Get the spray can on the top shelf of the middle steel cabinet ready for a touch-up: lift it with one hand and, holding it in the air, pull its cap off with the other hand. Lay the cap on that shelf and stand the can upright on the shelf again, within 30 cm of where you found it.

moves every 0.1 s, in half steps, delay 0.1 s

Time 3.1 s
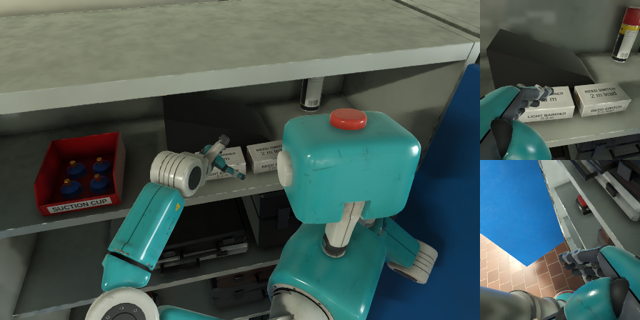C541 R537690358488551415421547539063t510492581i514569582m503570583r492570580l481569568e596657347 L496601365577557530541493409063t510520574i514420577m503418575r492417572l481421559e463599289

R540418523492514533500 L502538500519512476500i500498497
R540414525500512536500e509476475 L502530498514510479500i500498497
R539412525506508535500e493500473 L502518498509506489500i501498497
R540412523512506534500e484516480
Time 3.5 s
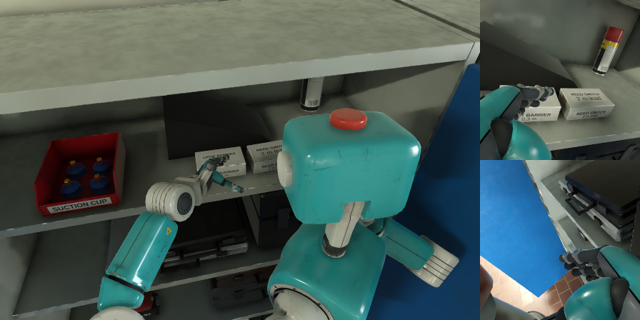C541 R545673363469541414416531545063t510492581i514569582m503570583r492570580l481569568e600650341 L496608365587539529532499405063t510520574i513420577m503418575r492417572l481421559e459612288

R538416520521502531500e493508493 L502500496500500500500
R538420518525498529500e501502508 Li500499499
R532432516524496523500e500508516
R525448511520496516500e500510518
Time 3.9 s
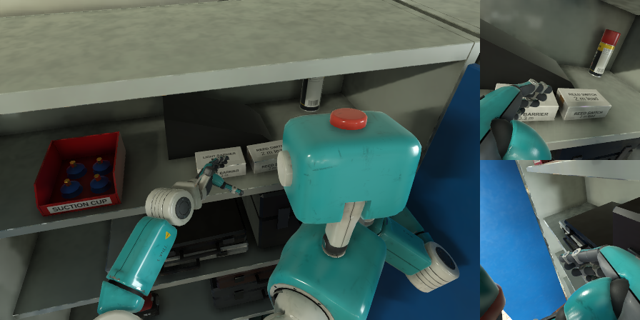C541 R552655368458544420413506549063t510492581i514569582m503570583r492570580l481569568e598651339 L497609365588537529531500405063t510520574i514418574m503418575r492417572l481421559e459613288

R515470506513498510500e501506512
R506488501
hold
hold
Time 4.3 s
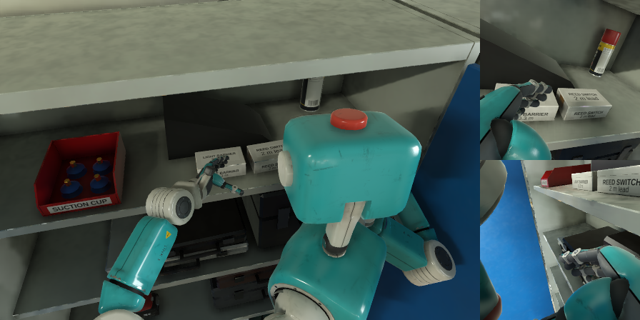C541 R556648370456548424412494547063t510492581i514569582m503570583r492570580l481569568e598652342 L497609366588537529531500405063t510520574i514418575m503418575r492417572l481421559e459613288

hold
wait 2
R503498494 L503500494
hold
L503498494
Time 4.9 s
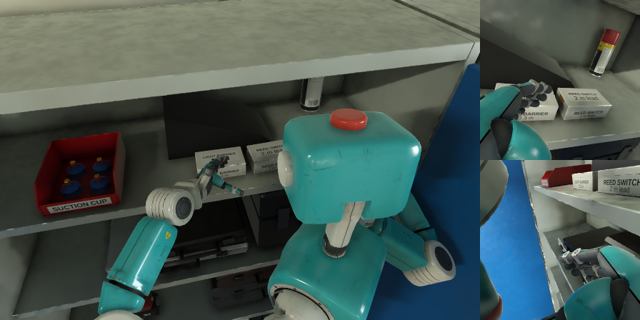C541 R556648370456548424412494547063t510492581i514569582m503570583r492570580l481569568e598652341 L497609365588537529531500405063t510520574i514418575m503418575r492417572l481421559e459613288

R502500496
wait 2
R502498498 L502498496
R502486498e500486502 L504486496e497510510
R502468496e500468500 L502468496e494510517
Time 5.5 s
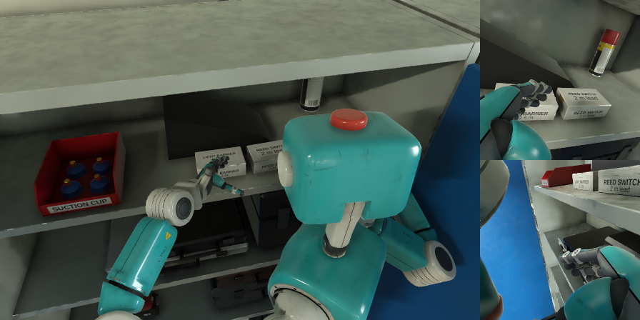C541 R556648370456548424412494547063t510492581i514569582m503570583r492570580l481569568e598652341 L497609365588537529531500405063t510520574i514418575m503418575r492417572l481421559e459613288

R500456496e502456500 L500456498e496502522
R500450496e504454502 L500450498e499496524
R502452496e504456502 L502452496e502492522
R502462496e500460500 L502462496e502494518
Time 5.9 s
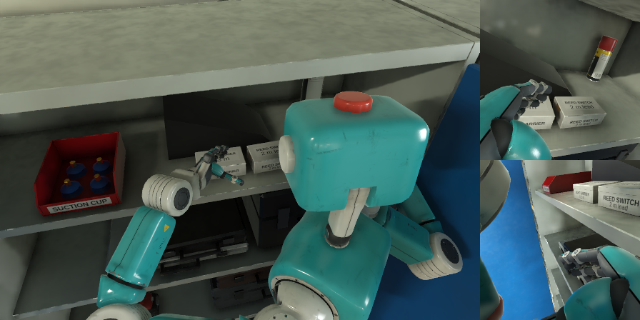C541 R556640370456548424412494547063t510492581i514569582m503570583r492570580l481569568e599644341 L497601365588537529531500405063t510520574i514418575m503418575r492417572l481421559e458614292

R502480496e496474498 L502480496e502504514
Re496490500 Le503510510
hold
hold
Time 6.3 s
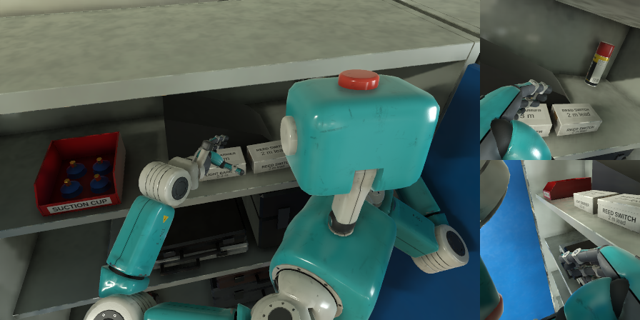C541 R556635370456548424412494547063t510492581i514569582m503570583r492570580l481569568e598639341 L497596365588537529531500405063t510520574i514418575m503418575r492417572l481421559e459614295

hold
hold
Rt500498499i500502499
Rt500493497i500508496m500505498r500503499l500501499
Rt500488493i500514492m500511494r500508496l499505497
